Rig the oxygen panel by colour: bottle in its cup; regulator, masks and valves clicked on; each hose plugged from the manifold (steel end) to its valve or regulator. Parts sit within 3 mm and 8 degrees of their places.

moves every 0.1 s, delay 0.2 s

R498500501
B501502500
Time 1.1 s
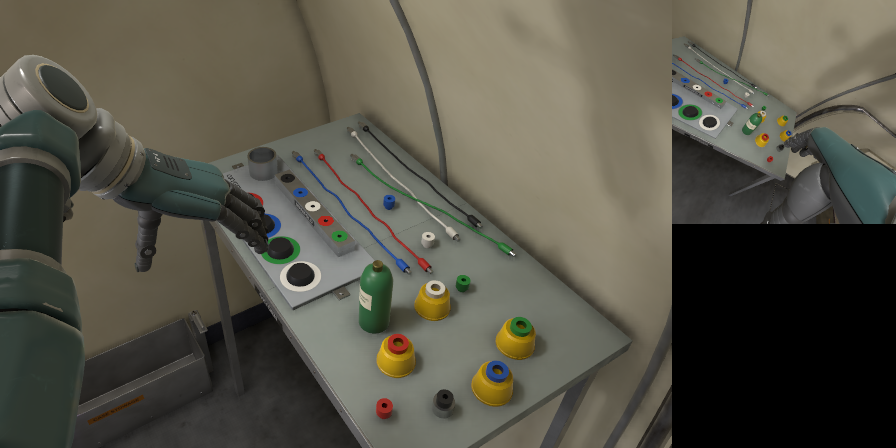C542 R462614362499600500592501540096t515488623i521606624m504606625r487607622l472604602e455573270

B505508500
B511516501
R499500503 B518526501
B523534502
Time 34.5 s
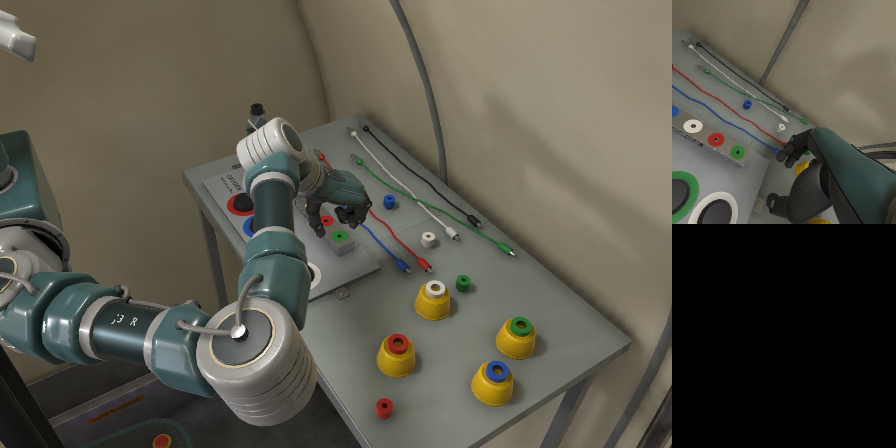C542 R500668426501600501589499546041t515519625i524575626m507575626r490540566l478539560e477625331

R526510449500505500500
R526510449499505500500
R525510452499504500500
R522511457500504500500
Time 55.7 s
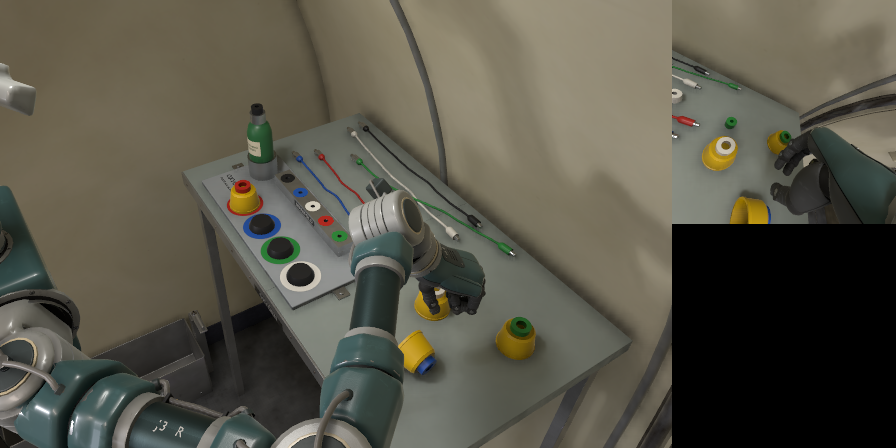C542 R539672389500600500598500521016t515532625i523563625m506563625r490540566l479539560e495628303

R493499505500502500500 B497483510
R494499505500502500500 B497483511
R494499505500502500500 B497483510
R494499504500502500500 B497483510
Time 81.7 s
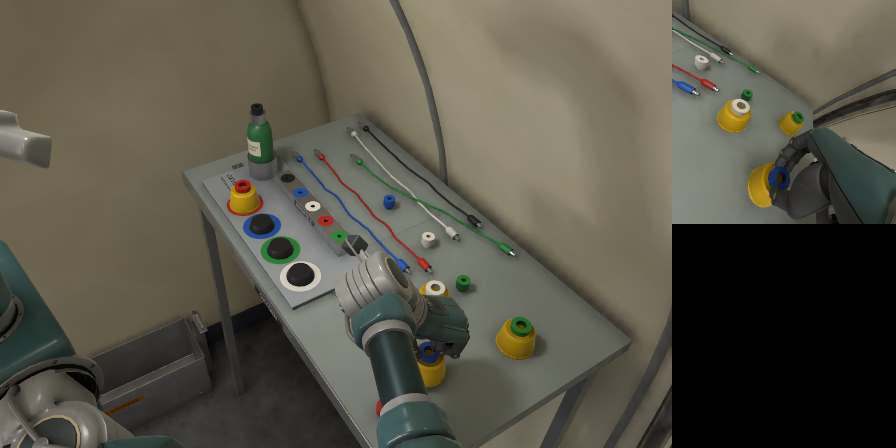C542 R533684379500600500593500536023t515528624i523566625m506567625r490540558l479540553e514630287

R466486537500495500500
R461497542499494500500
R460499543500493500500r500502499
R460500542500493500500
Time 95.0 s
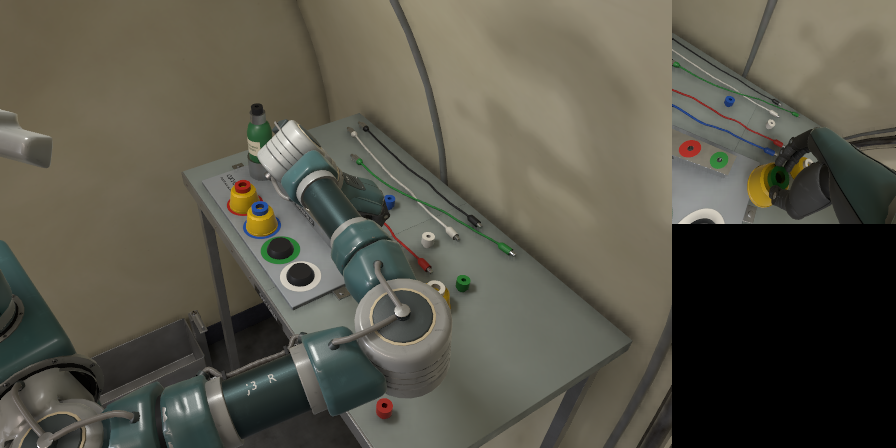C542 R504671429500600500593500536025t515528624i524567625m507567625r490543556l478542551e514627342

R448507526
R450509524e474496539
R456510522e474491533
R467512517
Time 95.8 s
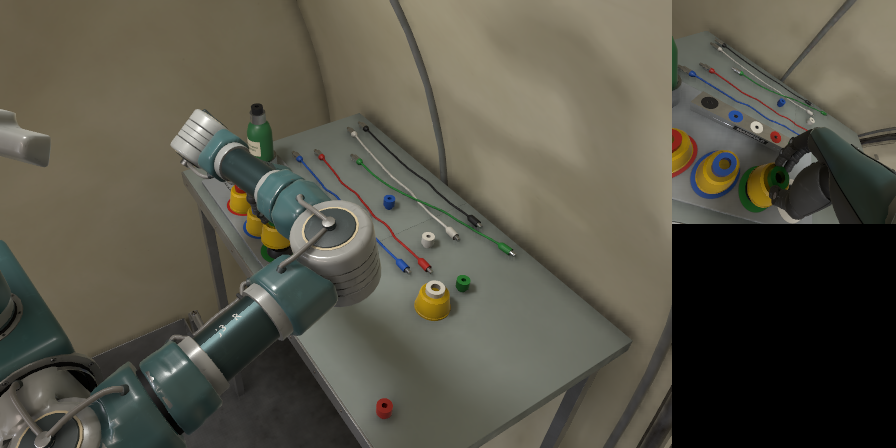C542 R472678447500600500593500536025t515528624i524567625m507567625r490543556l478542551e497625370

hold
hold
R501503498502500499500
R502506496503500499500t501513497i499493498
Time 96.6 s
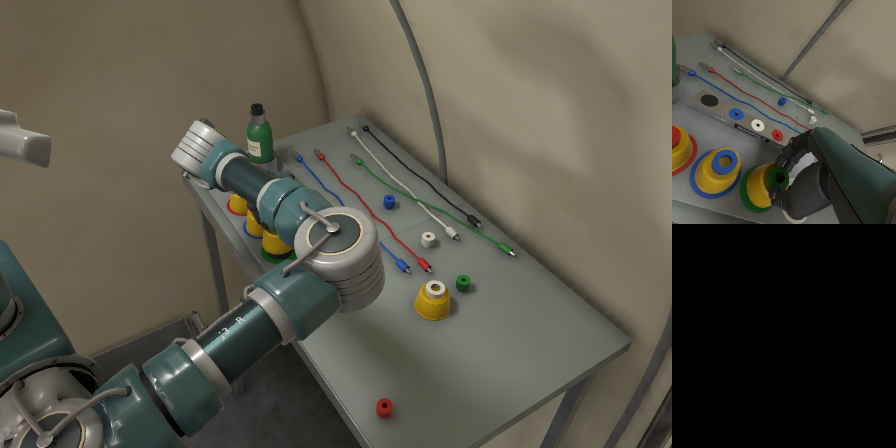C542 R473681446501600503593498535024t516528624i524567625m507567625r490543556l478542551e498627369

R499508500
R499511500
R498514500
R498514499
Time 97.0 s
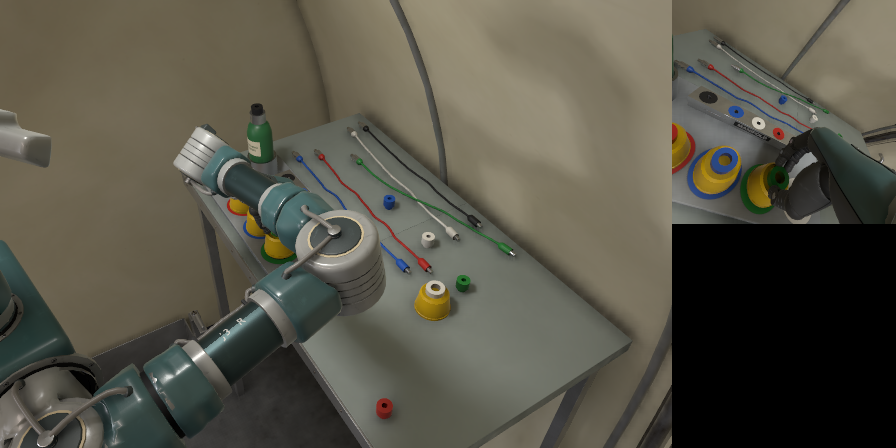C542 R473684446502600503593498535025t516527624i524567625m507567625r490543556l478542551e499628369

R499515499
R499518499t500512498i499495499m500495499
R499519500t500514497m499494499
R499517500t500515496i499494498
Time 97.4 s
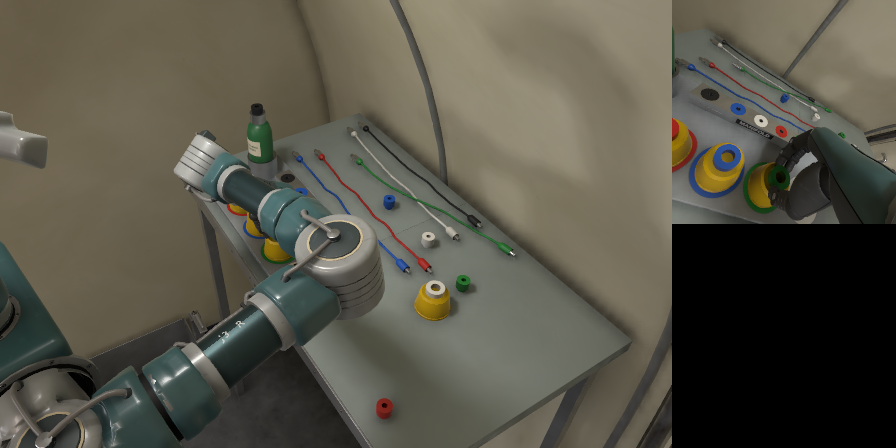C542 R473686446502600504593497535025t516526624i523567625m507566624r490543556l478542551e499630370

R500512500
R500506499t500513497i500494499
R500501499t500514497
R500497499
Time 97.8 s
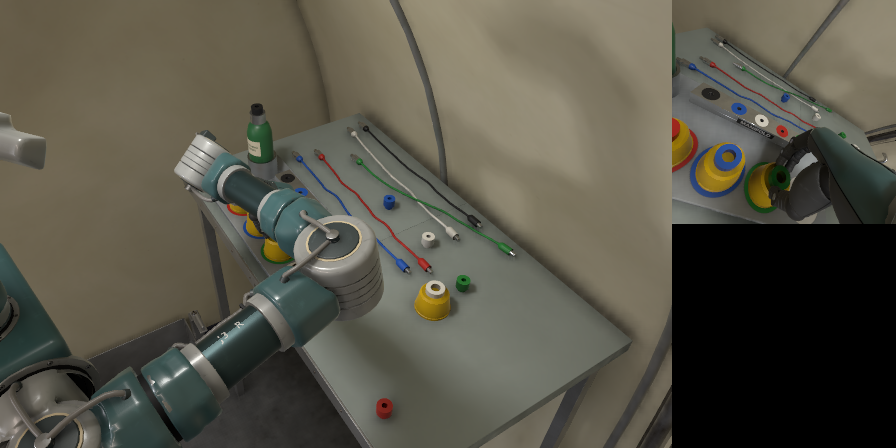C542 R473686446501600504593498536025t516527624i523567625m506567624r490543556l478542551e499630370

R499497499
Rt500515496
hold
R499498499i499494498
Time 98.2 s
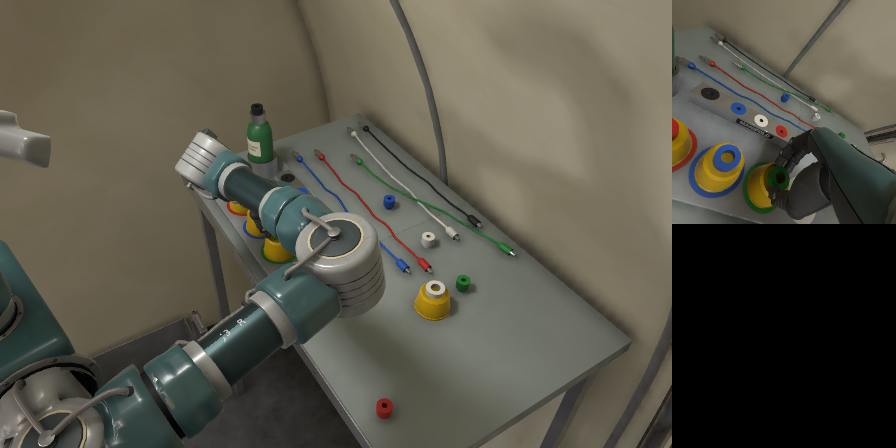C542 R473686446501600503593498536024t516527624i524567625m506566625r490543556l478542551e499629369

Rm500494498
Rt500507498i499497499m500497499
R499499499t500499500i500500501m500499500
Ri500501500m500501500
R499498499t500499500i500502500m500502500
R501493498t500498500i500502500m500503500
R505483497t500497500i500503500m500503500
R517478492t499493500i500506500m500506500r500498504l501498502
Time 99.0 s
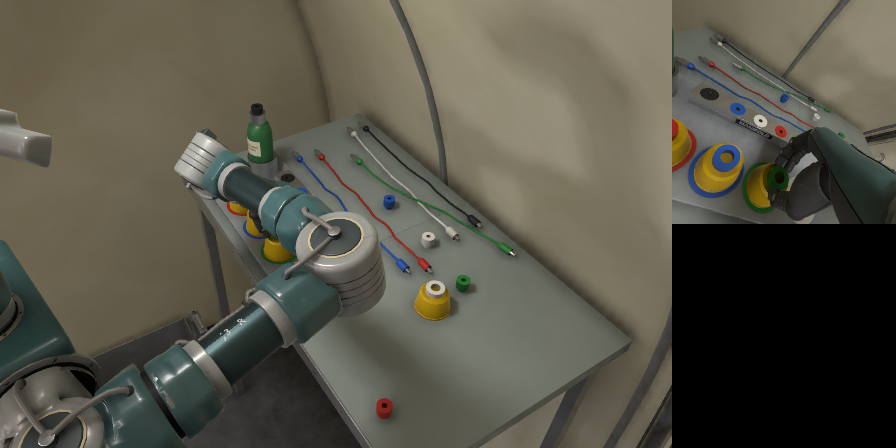C542 R473685446502600503593498535028t516525624i524568626m506568625r490543556l478542551e499629369

R532479484r500499503l501498503
R545485477499500500500t499496500r500498507l501498506
R551489474r500500504l500499505
R553493474499500500500r500500504l500499503
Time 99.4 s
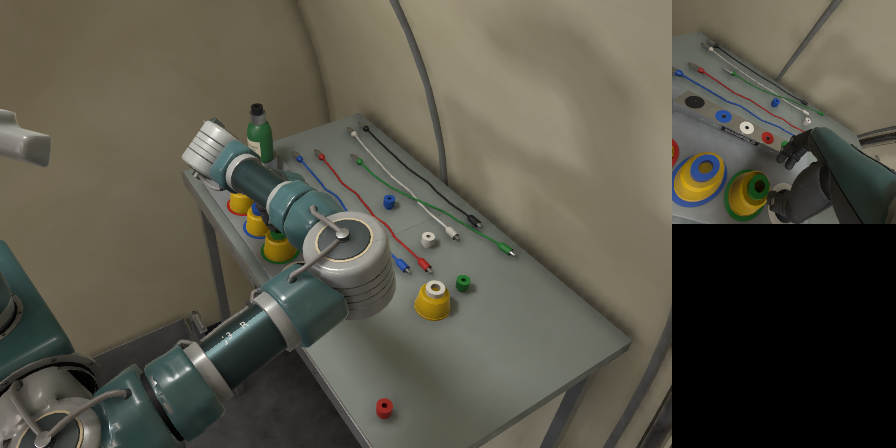C542 R480678443502600503593497536039t515520624i524574626m506573625r490542558l479540553e502625363

R552496475r500500502l500500502
R552499475499500500500r500500502l500500502
R552500475
R552500475499500500500r500499501
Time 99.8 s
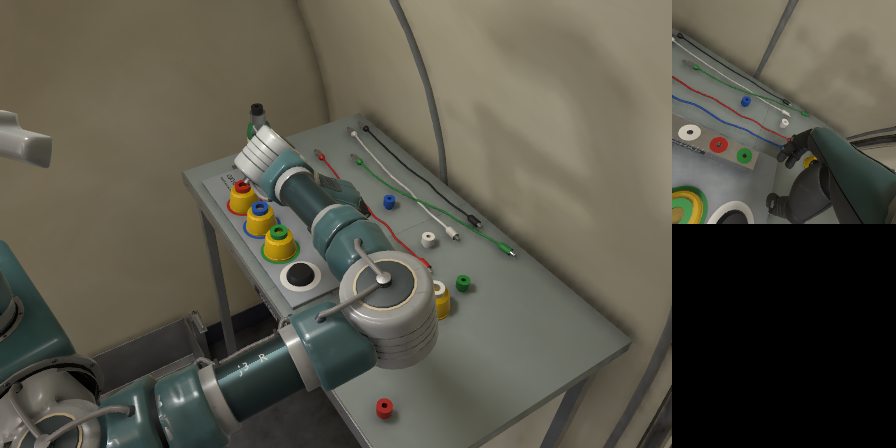C542 R501675432501600502593499536041t515518624i524575626m506574625r490542563l479539557e512624346

R552501475r500499501
R550502476499500500500
R546505478r500499501
R537507482
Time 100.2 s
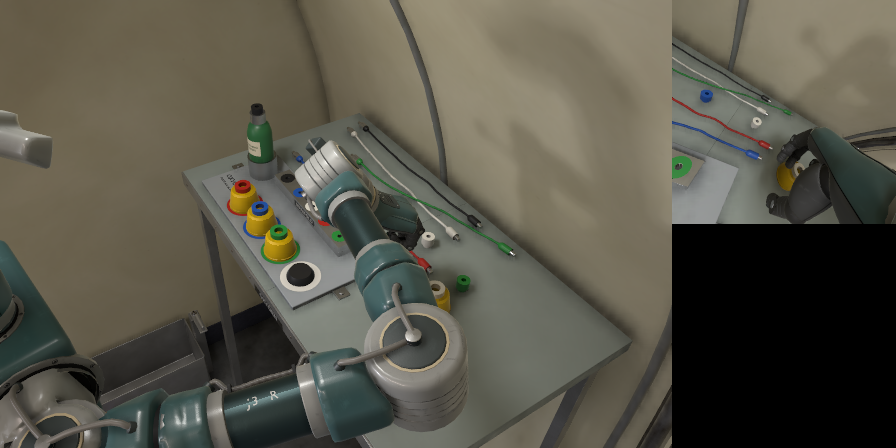C542 R523675421500600501593499536041t515518624i524575626m506574625r490541565l478539559e517626330

R526511487500500500500
R514510493
R505506497
hold
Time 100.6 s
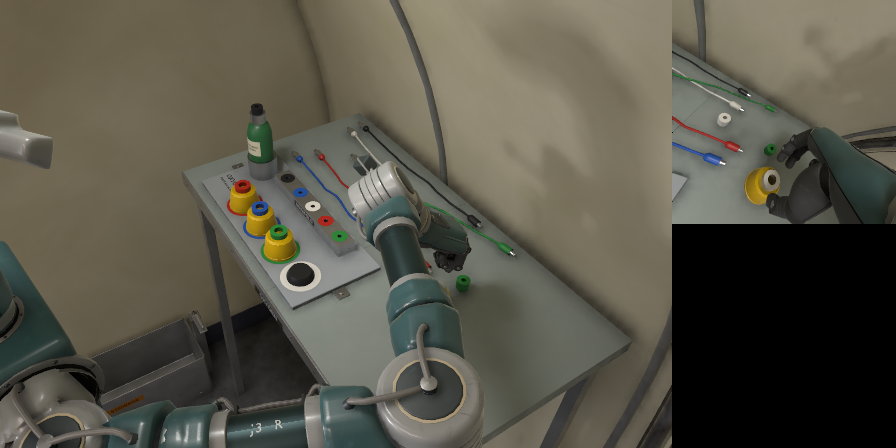C542 R539678413500600500593500536041t515518624i524575626m506574625r490540566l478539559e518629320

hold
hold
R498508502
R498517503
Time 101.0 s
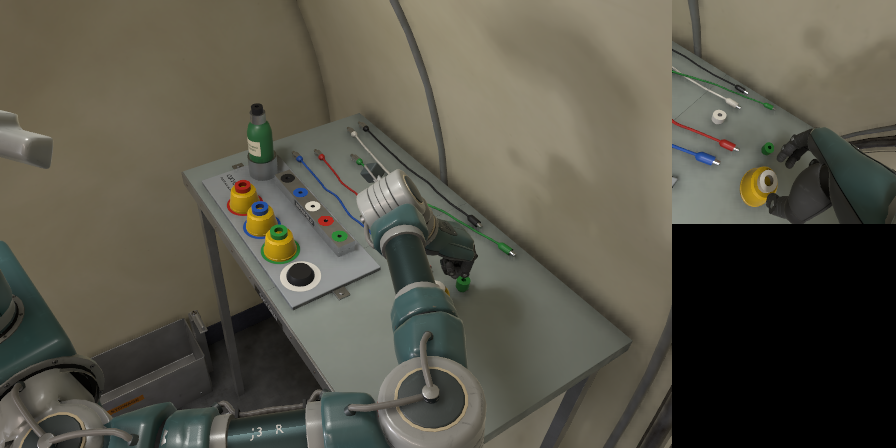C542 R540680412500600500593500536041t515518624i524575626m506574625r490540566l478539559e518630319

R498522502
R499518501
R498510500
hold
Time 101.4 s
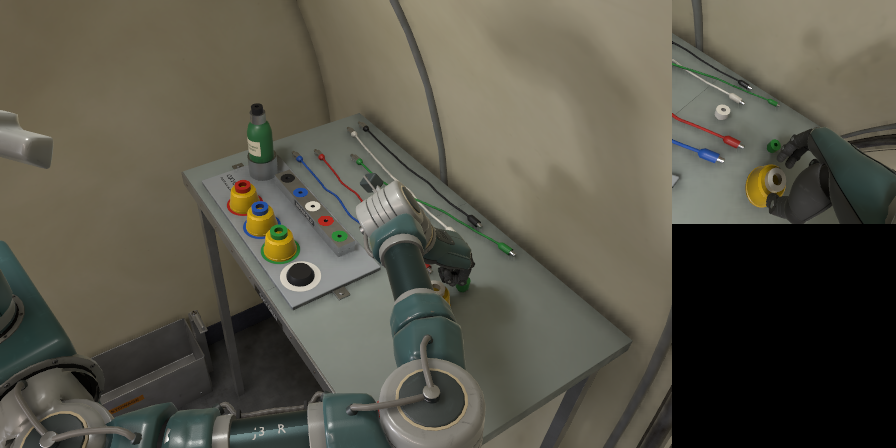C542 R540686413500600500593500536041t515518624i524575626m506574625r490540566l478539559e519632320

hold
hold
Rt500503500i500496500m500498500
Rt500509500i500491500m500492500
Rt500512500i500488500m500488500
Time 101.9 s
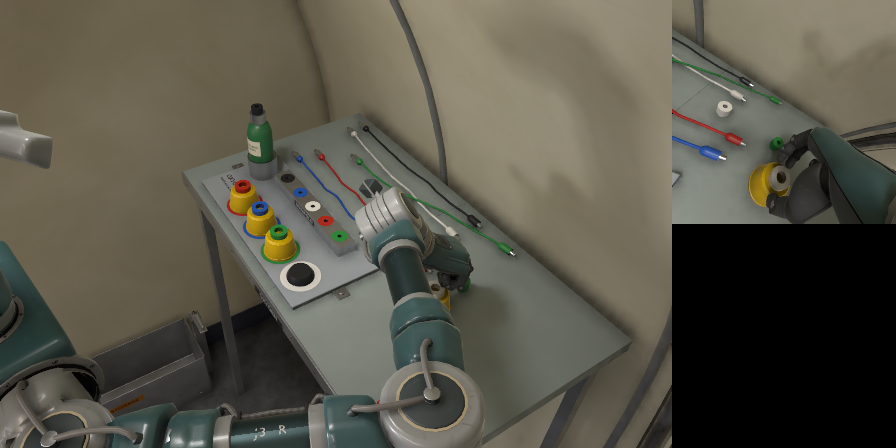C542 R540688413500600500593500536041t515518624i524575626m506574625r490540566l478539559e519634320

Rt500504499i500498499m500498499
Rt501509498i499496499m500497499r500501498l501500498
R499500500t501514496i499496498m500495497r500500497
Ri499493499m500493498l501501497
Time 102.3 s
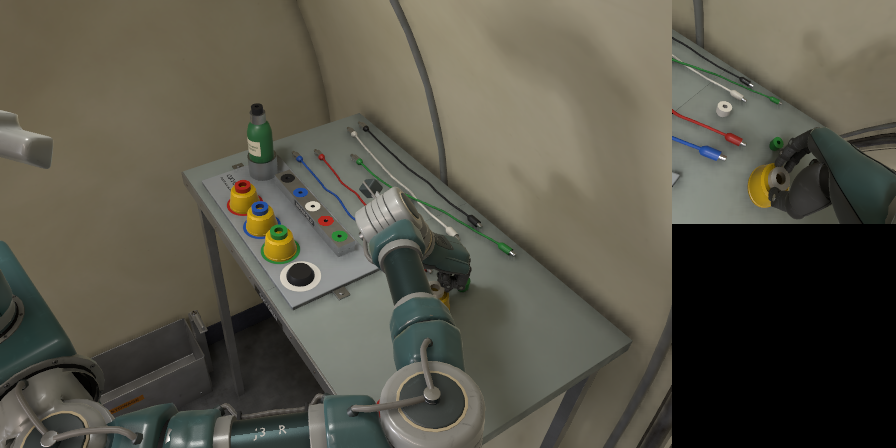C542 R540688413500600500593500536027t515526624i524567625m506568625r490540566l478539559e519634320

Rt500507499i500495499m500495499r500500497
Rr500500497l500500498
Rl500500498
Rt501508498i499497499r500500497l500500498
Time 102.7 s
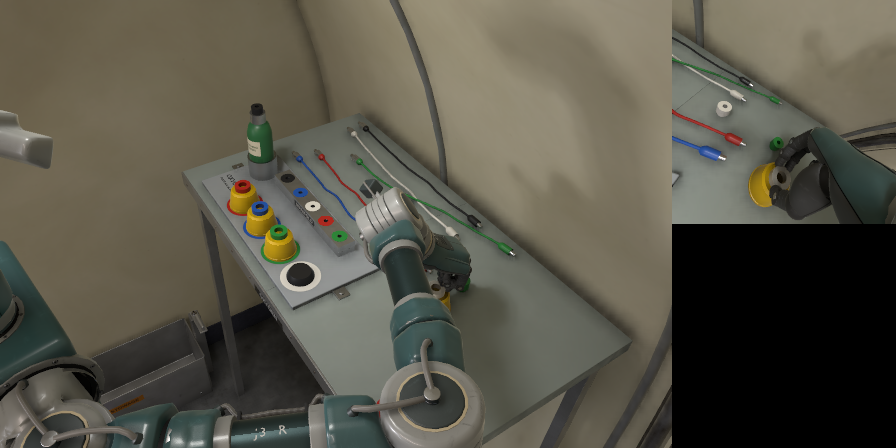C542 R540688413500600500593500536024t515528624i524566625m506567625r491540562l479540556e519634320

Rt501510498i499495499m500494499l500501498
R497493500
R495482501m500494498r499501498l500501498
R484474504
R467475508
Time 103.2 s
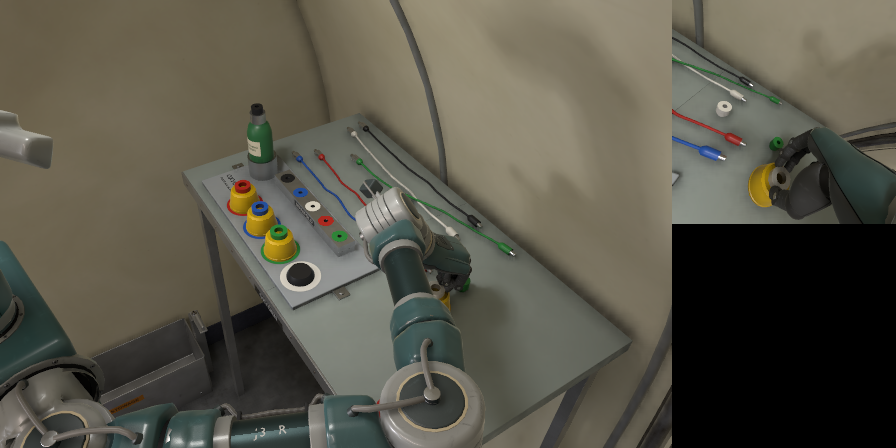C542 R540688413500600500593500536024t515527624i524565625m506567626r491540559l479540553e519633320

R452482513r500501498l500501499
R444490515
R442495515
R442497515
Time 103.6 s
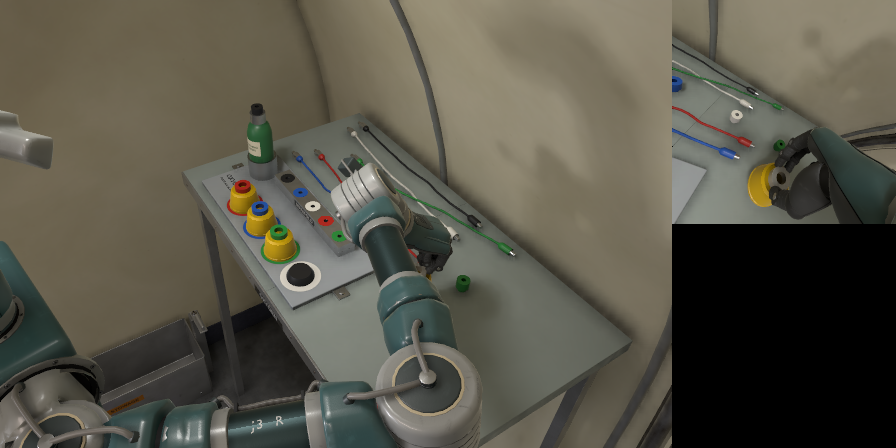C542 R529679416500600500593500536024t515527625i524565625m506567625r490541557l478541552e518629324

R442496515t501513497m500494498r500502499
R442496516t501510497m500495498
R444497515
R447498514t501511497
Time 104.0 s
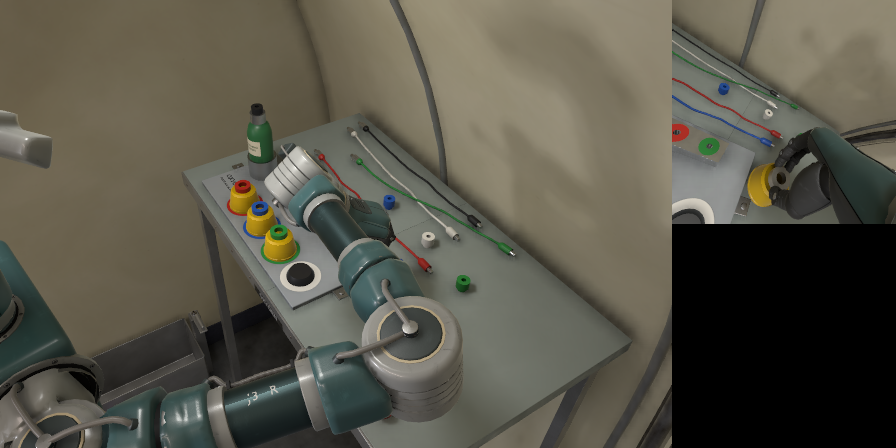C542 R506677423500600500593500536024t515527625i524565625m506567625r490542556l478542551e515626337

R456501511t501510498
R468506508
R481508504t501511498
R492505502t501510498
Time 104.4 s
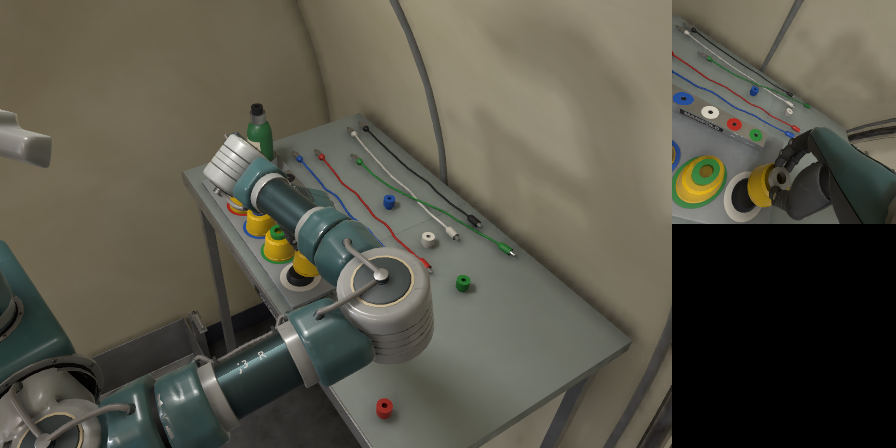C542 R486676429500600500593500536024t515527624i524565625m506567625r490543556l478542551e509624351

hold
hold
hold
hold
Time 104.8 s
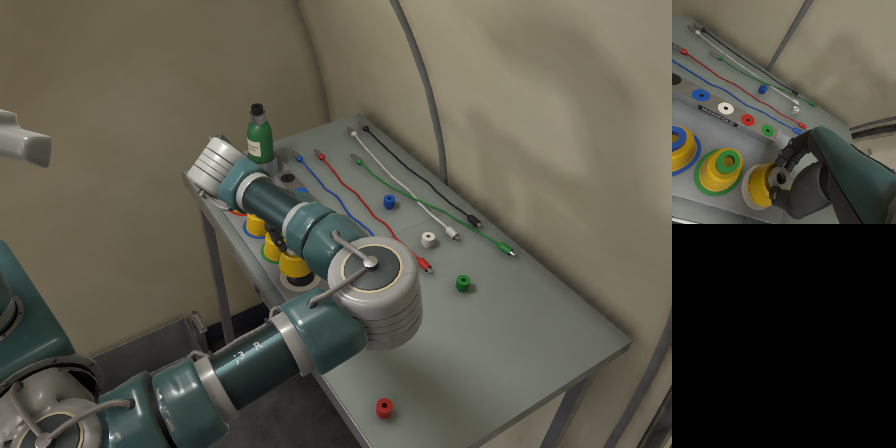C542 R481679430500600500593500536024t515527624i524565625m506567625r490543556l478542551e508625355

hold
hold
R499500500
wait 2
R500504500500500501500
R502508500
R503509499499500501500
R502506499
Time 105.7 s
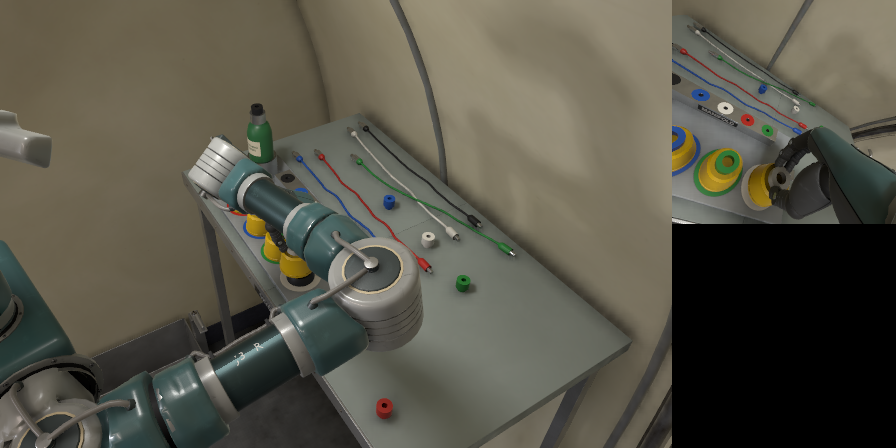C542 R482679430499600500593501536024t515527624i524565625m506567625r490543556l478542551e508626355

R500505499
R499505500
R498508500
R498511500
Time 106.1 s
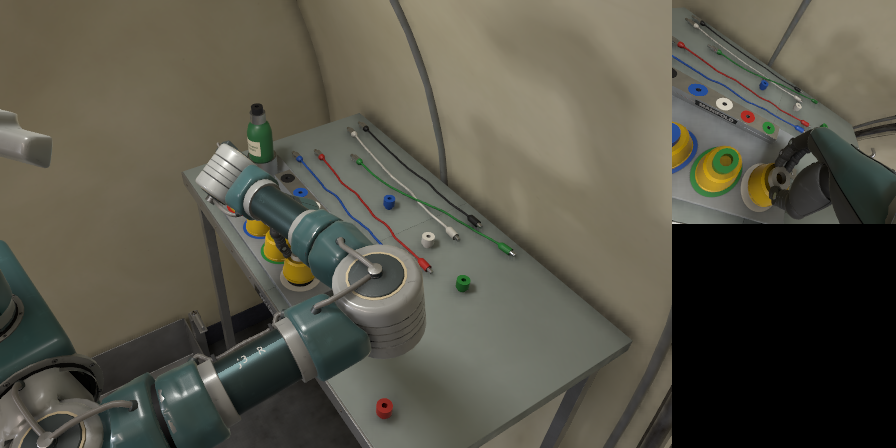C542 R483682430498600499593502536024t515527624i524565625m506567625r490543556l478542551e509627354

R498514500
R498514500
R498516499t500511497m500496499
R498520499t501513497i499495499m500495499
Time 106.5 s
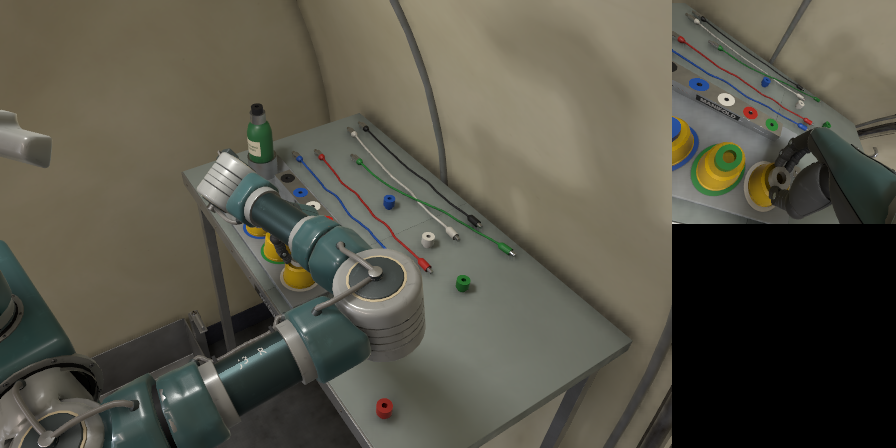C542 R483686430499600499593501536023t515527625i524565625m506566625r490543556l478542551e509629354

R498520499t501514496m500494499
R498519499t501516496i499494499
R499514499
R499508499
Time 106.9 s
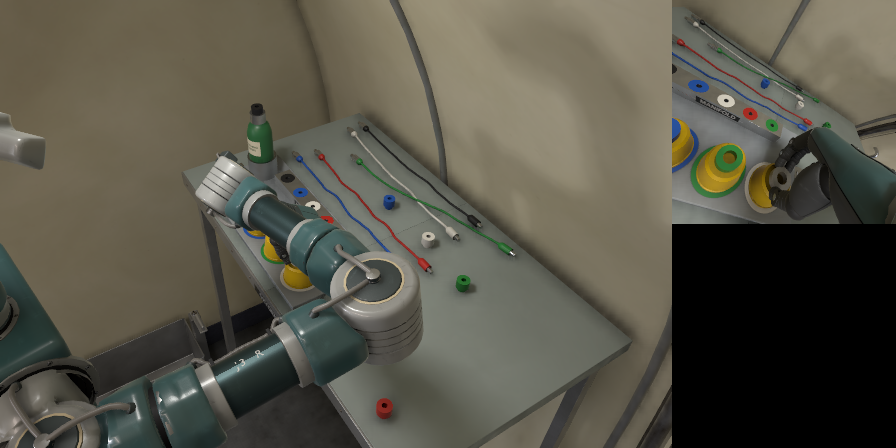C542 R483686430500600501593500536024t515527624i523564625m506566624r490543556l478542551e509630354

R498503499
R498499499
R498499499
hold
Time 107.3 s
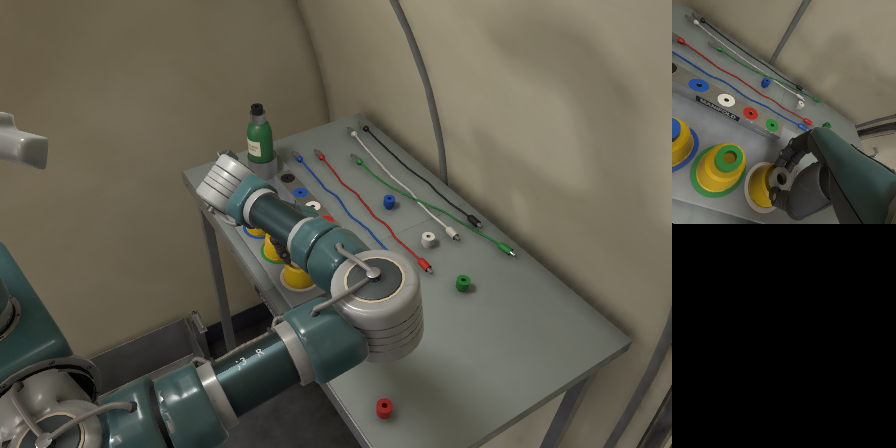C542 R483686430499600500593501536023t515527624i523564625m506566625r490543556l478542551e509630354

Rt501512497i499495499
Rt500511497m500495498
Rt500510498i500496499
Rt500505499i500498499m500497499
Rt500501500i500499500m500499500
Rt500499500i500501500m500501500
Rt500499500i500502500m500502500
R500494497t500498500i499502500m500502500
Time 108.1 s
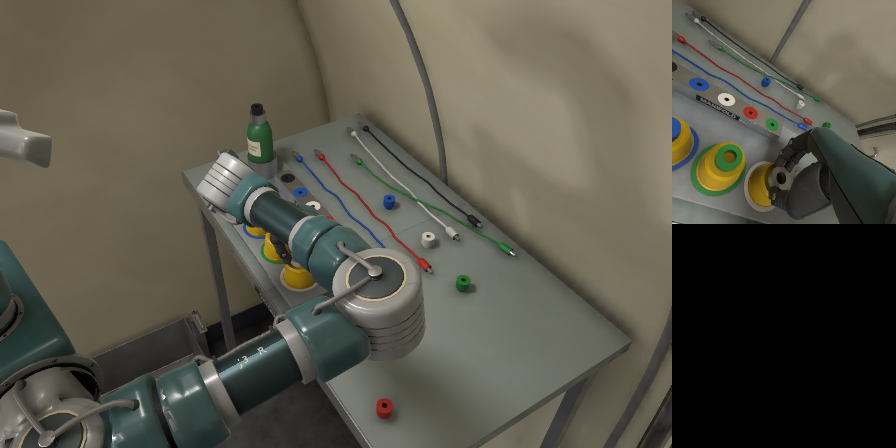C542 R483686430499600499593502536026t516526625i524565625m506567625r490543556l478542551e509629354

R502486492t500497500i499503500m500503500
R509483481501503500500t500493500i499509500m500507500r500498504l501498502
R517490466501507500500i500508500m500506500l500499503
R523498454500509499500t499496500i501505500m500504500r500498507l501498505
R525502448499510499500r500500504l500499504e516494452
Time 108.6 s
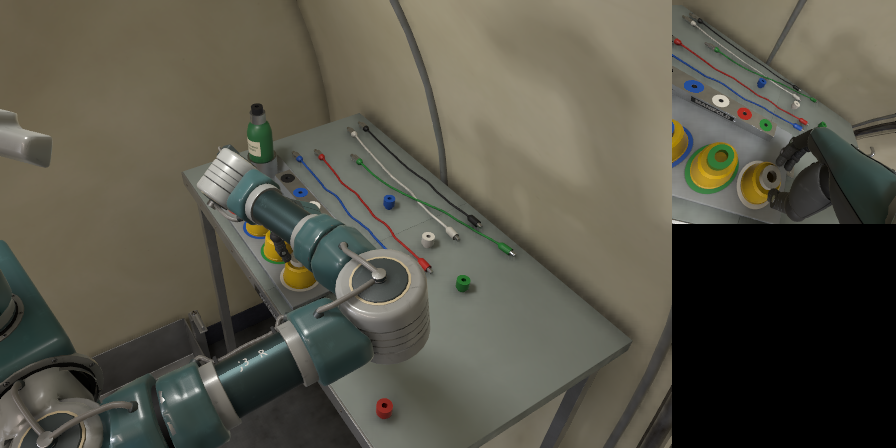C542 R484682426498600500594502535033t516523625i523570625m506571625r490543556l478542552e510627351

R525503448499510500500r500500503e511488451
R525503448500510500500r500500502l500500502e509491447
R525503449500510499500
R525503448500511499500r500500502l500500502
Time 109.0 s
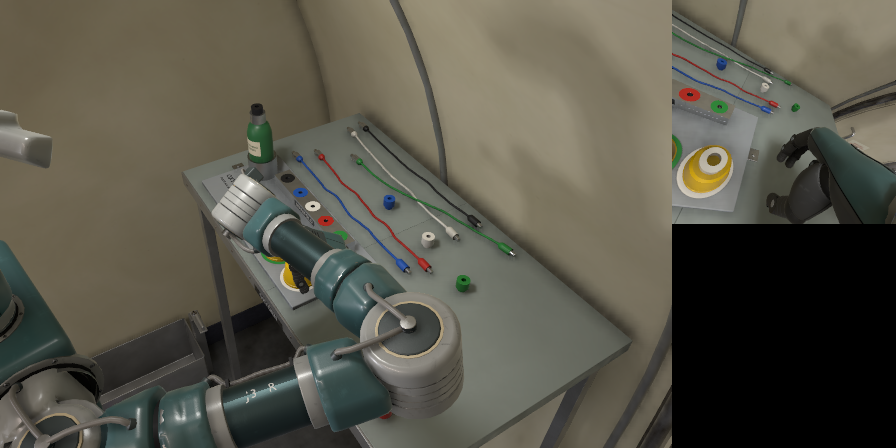C542 R494682406499600500598501522041t515519625i524575625m506575625r490541562l478540557e516624332

R525503449499511500500r500500502
R525503449499510500500
R524503451500510499500r500499501
R522504454500509499500r500499501
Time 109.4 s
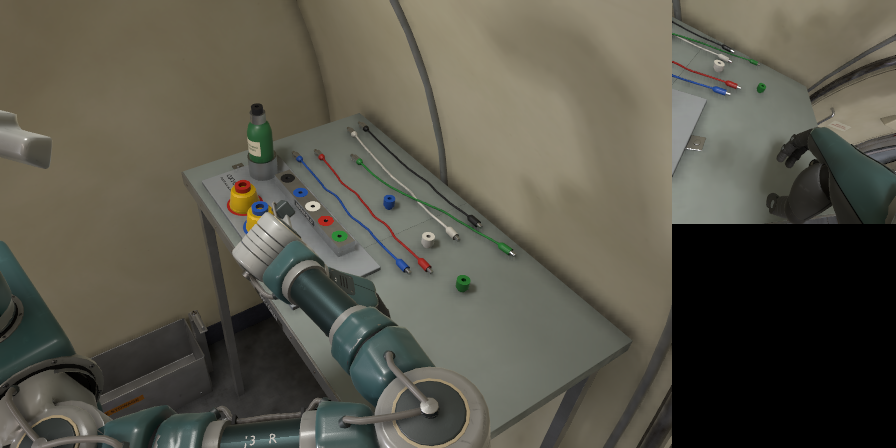C542 R505683385499600501600501507042t515519625i524575625m506575625r490541565l478540559e518626310

R518506462499507499500
R512509473499504500500
R507509485
R502506494500501500500
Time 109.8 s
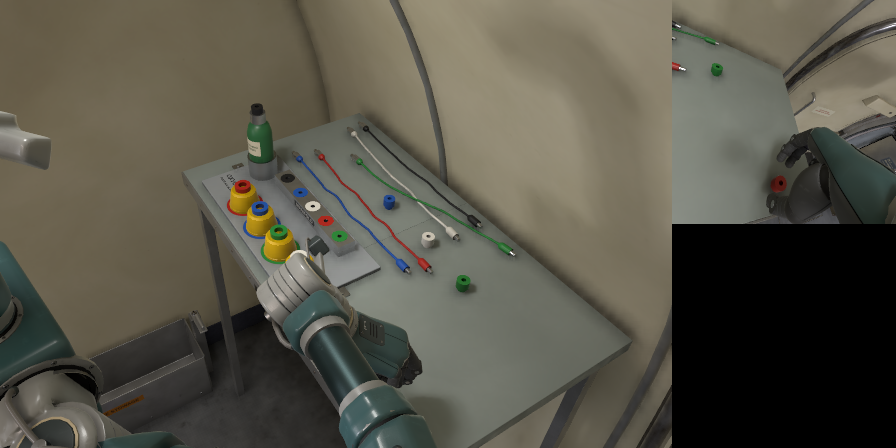C542 R514685366500600501600501495042t515519625i524575625m506575625r490540566l478540559e514630289

hold
hold
hold
R498508500t500504500i500497500m500497500
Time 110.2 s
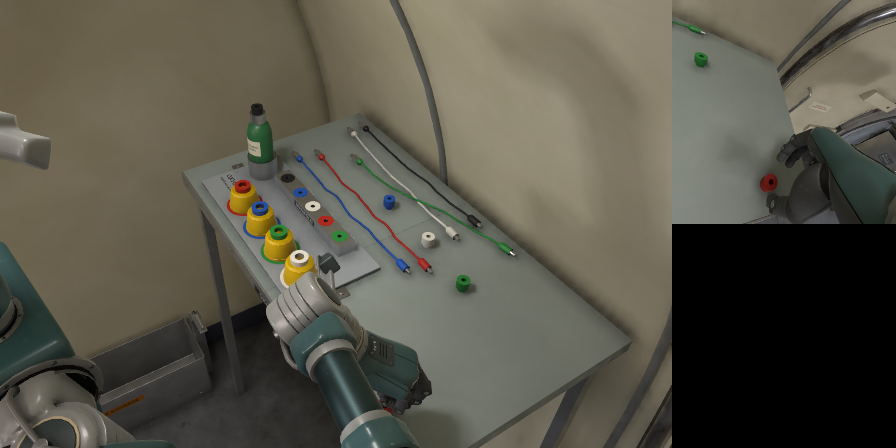C542 R516688362499600501600501493042t515519625i524575625m506575625r490540566l478540559e513632284

R497516500i500498500m500499500
R497520501t501508498i499496499m500497499r500500498l501500499
R498516501t500501500i500499500m499500500r499500500l501499501
R499510500t500505499i500497500m500497500r500500499l501500500
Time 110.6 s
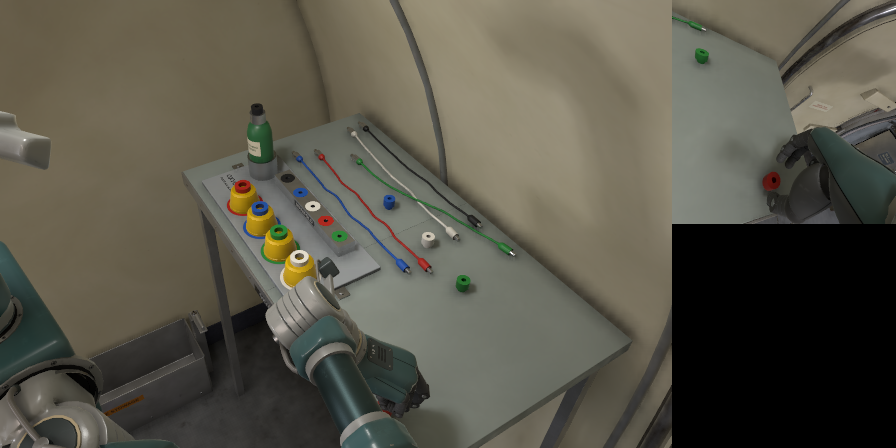C542 R515691362499600500600501493037t515521625i524573625m506573625r490540566l478540559e513633285

Rt500498501i500499501m500499501r500500501l500500501
Rt500502500i500499500m500499500
R498499501t500497500m500499500
hold
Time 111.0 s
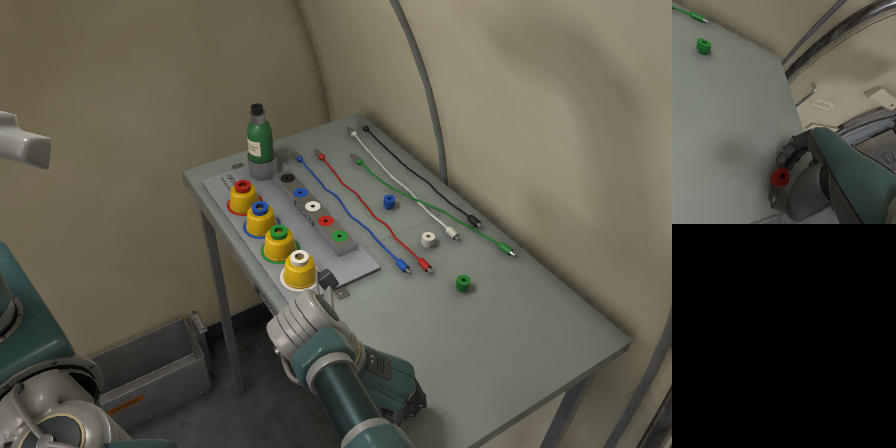C542 R515696362499600500600501493031t515525624i524570625m506571625r490540565l479539559e514635285

Rt500504500i500495500m500494500
Rt500508500m500490500
Rt500509500i500495500m500495500
Rt500504500i500495500m500495500
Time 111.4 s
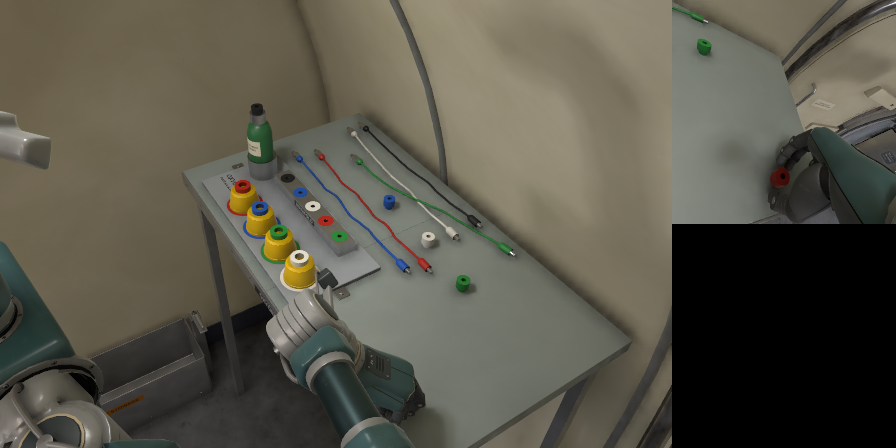C542 R515695362499600500600501493031t515524624i524570625m506570625r490540566l479539560e514635286

Rt500499500i500499500m500499500
Rt500503499i500498499m500496498r500500499l500500499
Rt501509497i499497498m500494497r500500497l500500497
Rt501513496i499495498m500493497l501500497
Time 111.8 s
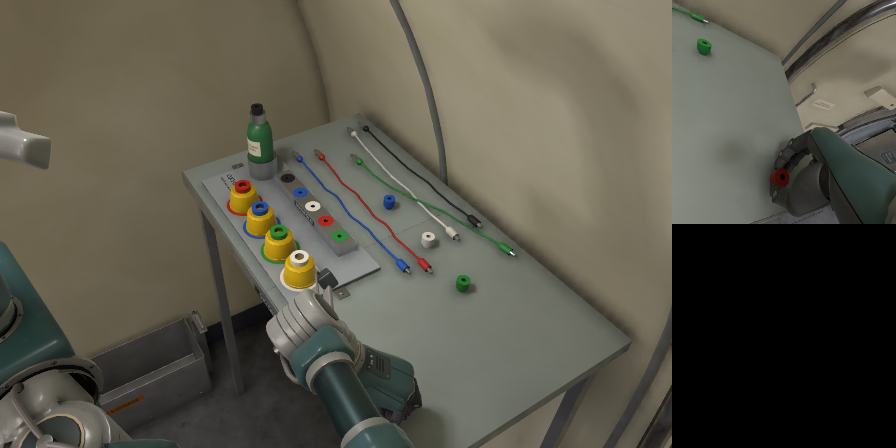C542 R515695362499600500600501493019t515530624i524563625m506564626r490540566l479539560e514635286

Rr500500497
Rt500509498i500497500r500500497l501501498
Rt499506499i500498500m500495499l501500498
Rr500500497l500500498
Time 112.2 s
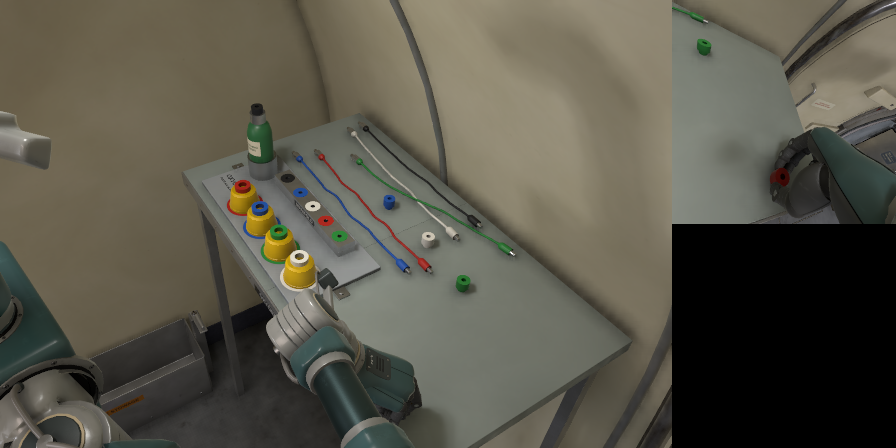C542 R515695362499600500600501493016t516532623i523562624m506563625r490540563l479539557e514635286

Rt499507498r500500497l500500498
R498497500t500511497i499496499m499492497l500500498
R497488502t500517495i499493498m499489496r500501498l500501498e499491501
R493477506500499500500t501518494i499492498m499489495l500501498e500487504
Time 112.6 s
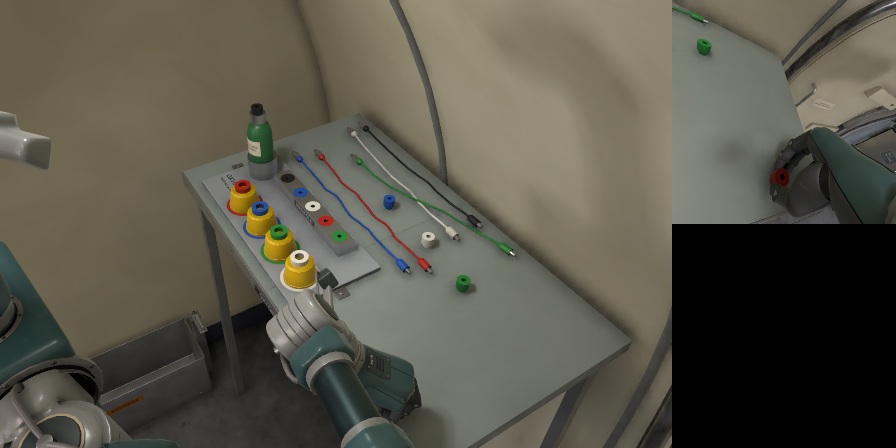C542 R515695362499600500600501493017t516531624i524562625m506563626r490540560l479540554e514635286

R481475518500495500500m500489495r500501498
R469479530500491500500t500518494l500501499
R461486539499489500500r499501499l500501499
R459491543500488500500
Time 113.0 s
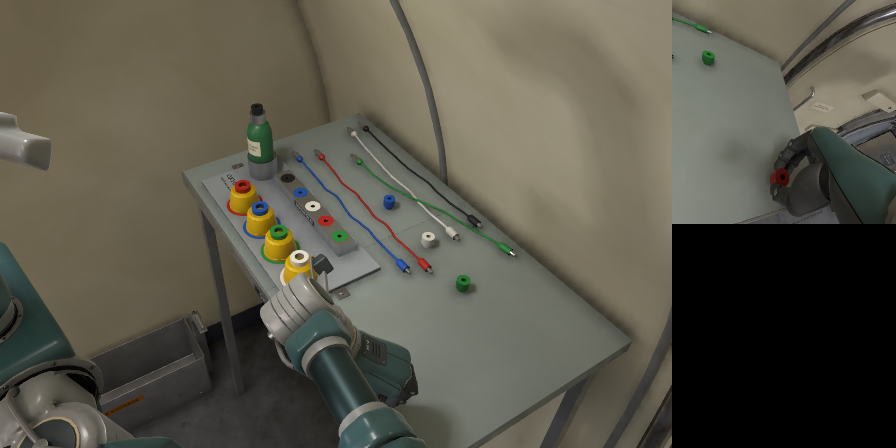C542 R512688365499600501600501496015t516532624i524561625m506562625r491541558l479541552e514631289

R459495544500488500500r499502499
R459496544500487500500t500521493i498492497m499488495e497481559
R460495546500487500500t501524491i498491496m499486494e491475559
R462494547500487500500t501526490i498489496m499485494e488480555
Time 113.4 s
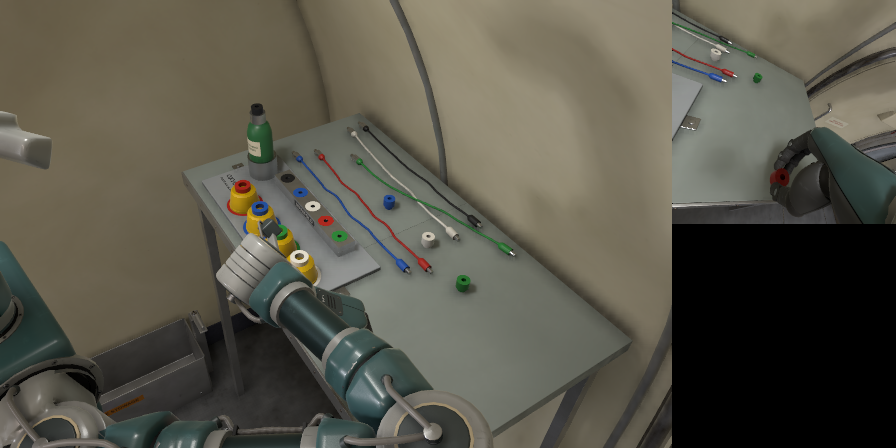C542 R497684382500600500599500512015t516532624i524560625m506562625r490542556l478542551e518626311

R465495549500488500500t501523492i499491497m500487495e487492553
R467495549500488500500t501524491i499490497m500486494e486495548
R468494551501487501500t500518494i499493498m500489495
R468494551501487500500t500519493m500488494
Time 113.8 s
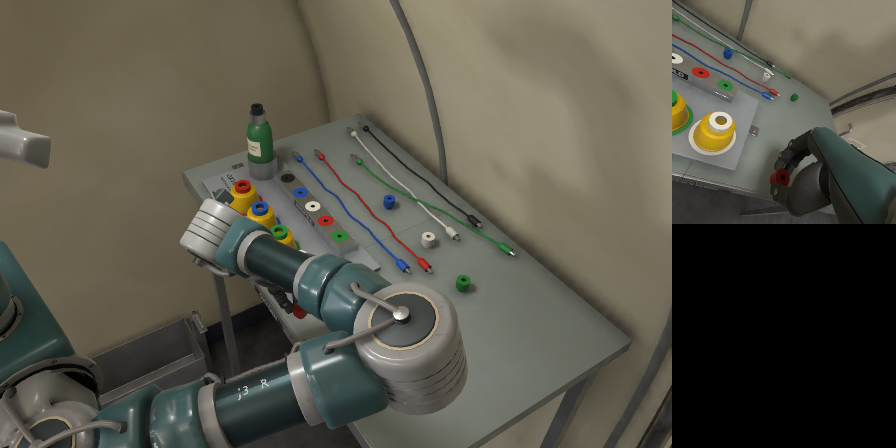C542 R483682402500600499596500529014t516532624i523560624m506562626r490543556l478542551e514619335

R469494552500487500500t500522492i498491497m499487494
R470495552500487500500t501524490i498490496m499485493
R472494553501487500500t501526490i498489496
R474495554501488500500e478510535
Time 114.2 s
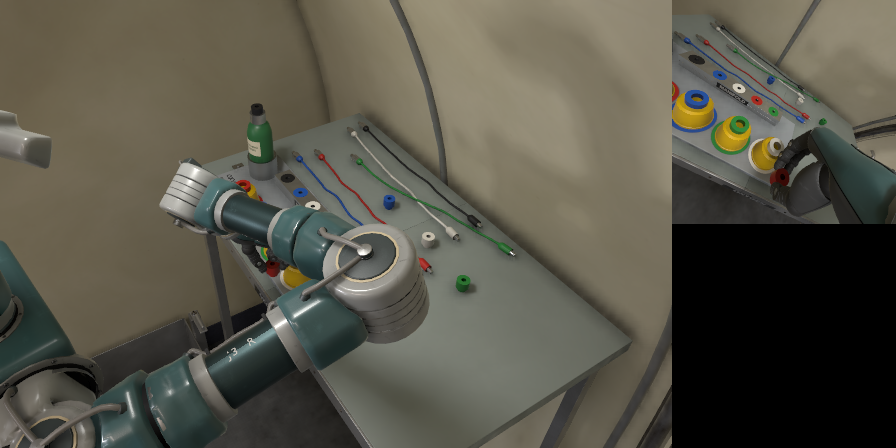C542 R471680423500600499589500546014t516532624i523560625m506562626r490543556l478542551e506617354

R476494555501488500500t501525490e477512534
R478495556500487500500e476512532
R481494557501487500500e475513530
R482495556501488500500
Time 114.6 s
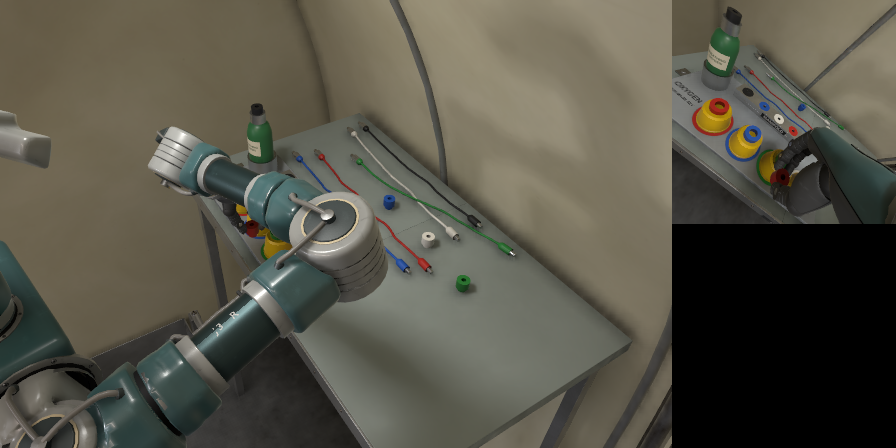C542 R461678445500600499580501560014t516532624i523560625m505562626r490543556l478542551e497620369

R485496553501489500500
R486497548501490500500
R490503537501493500500
R493507525501496500500
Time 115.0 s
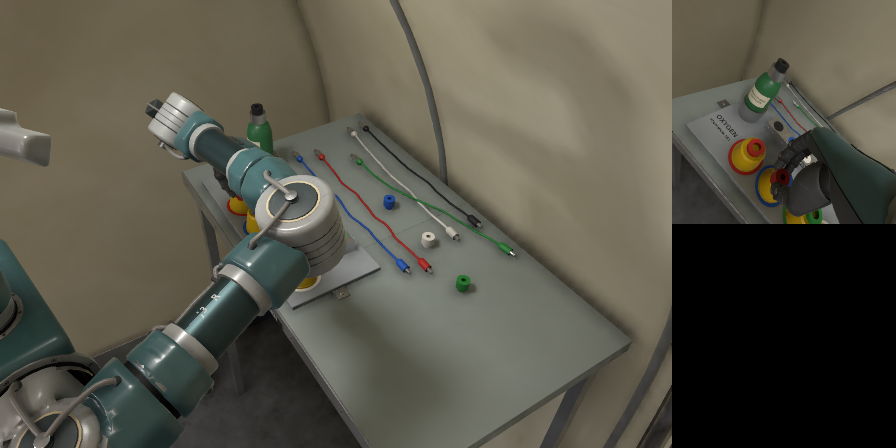C542 R454676467500600499568501573014t516532624i523560625m505562626r490543556l478542551e485624381

R498507512
Rt499518494i499493498m500488495
Rt499517494
hold
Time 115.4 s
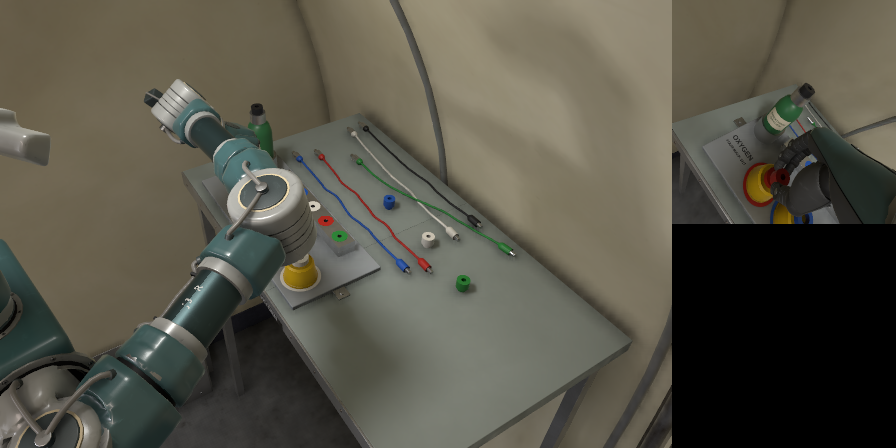C542 R451678479500600499563501578014t516532624i523560625m505562626r490543556l478542551e477627387

hold
R499499499
hold
R499499498
hold
